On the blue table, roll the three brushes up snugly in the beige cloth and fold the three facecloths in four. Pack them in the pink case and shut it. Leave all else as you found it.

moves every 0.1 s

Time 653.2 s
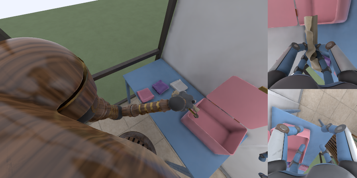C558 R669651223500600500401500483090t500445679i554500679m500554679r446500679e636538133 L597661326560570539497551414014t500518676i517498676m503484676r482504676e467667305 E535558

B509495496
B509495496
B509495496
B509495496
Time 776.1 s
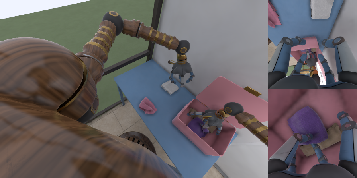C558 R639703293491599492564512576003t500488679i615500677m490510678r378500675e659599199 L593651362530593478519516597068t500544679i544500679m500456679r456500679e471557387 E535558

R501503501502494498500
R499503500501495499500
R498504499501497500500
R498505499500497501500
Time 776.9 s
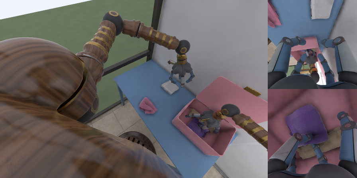C558 R639709293492599493554510584003t500488679i615500677m489510678r378500675e659600200 L593651362530593478519516597068t500544679i544500679m500456679r456500679e471557387 E535558

hold
R498498499500500500500
hold
hold
R496491498500502500500
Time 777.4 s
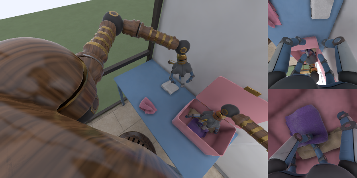C558 R639709292492599493554510584003t500488679i615500677m489510678r378500675e659600200 L593651362530593478519516597068t500544679i544500679m500456679r456500679e471557387 E535558

R494483496500504500500e500499497
R493479494500504500500e500499495
R493479494499504499500
R493480494499504499500
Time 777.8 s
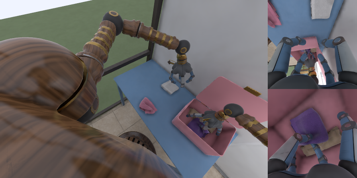C558 R637700290493599493559510580003t500488679i615500677m490510678r378500675e659598197 L593651362530593478519516597068t500544679i544500679m500456679r456500679e471557387 E535558

R493480495500504500500
R493480495500504500500
R493480495500505500500
R493480495500505499500
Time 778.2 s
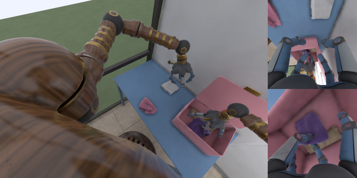C558 R634692288492600494565510575003t500488679i615500677m490510678r378500675e660594194 L593651362530593478519516597068t500544679i544500679m500456679r456500679e471557387 E535558

R493480495500504499500e500498497
R493479495500504499500
R494479495500505499500
R494480495500505499500
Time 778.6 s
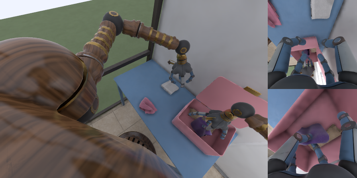C558 R632684286494600495570508570003t500488679i615500677m490510678r378500675e661592191 L593651362530593478519516597068t500544679i544500679m500456679r456500679e471557387 E535558

R493480495500505499500
R493480495500504499500
R494480496500505499500
R496483497500510499500e499502498
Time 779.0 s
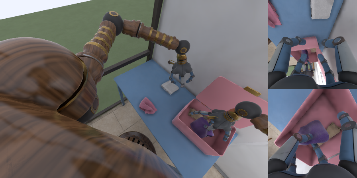C558 R630676284495600496576506564003t500488679i615500677m490510678r378500675e661588188 L593651362530593478519516597068t500544679i544500679m500456679r456500679e471557387 E535558

R497487499500514499500
R499488500500515499500
R499488500500515499500
R498488499501515499500
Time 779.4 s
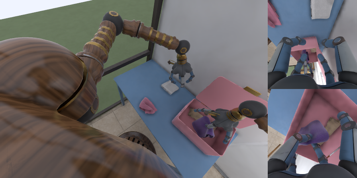C558 R630671284496600497589505545004t500488679i615500677m491511678r378500675e661589186 L593651362530593478519516597068t500544679i544500679m500456679r456500679e471557387 E535558

R498488499501515499500
R498488499500515498500e499506499
R498488500500515498500
R499488500500515499500
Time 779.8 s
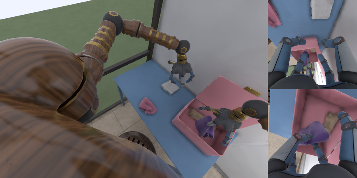C558 R630667284498600499597503523004t500487679i615500677m492511679r378500675e660590185 L593651362530593478519516597068t500544679i544500679m500456679r456500679e471557387 E535558

R499488500501516499500
R498488500501516498500
R498488499500515498500
R498490500500515499500
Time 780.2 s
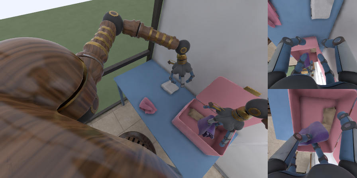C558 R630662284500600500600500499004t500487679i615500677m493511679r378500675e660590184 L593651362530593478519516597068t500544679i544500679m500456679r456500679e471557387 E535558

R498492500500515499500e498509502
R499494500500515500500
R499496500500515500500
R498497499500515500500
